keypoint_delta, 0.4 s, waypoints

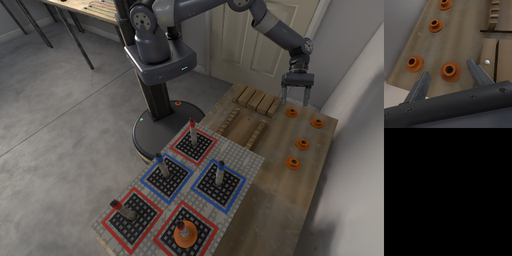R 397 564 551, -12 66 -74, -99 1 17, 73. Base. Camera 609, -5 79 61, 100 6 0

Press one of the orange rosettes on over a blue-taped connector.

R498525484472501505530501495 B500500500
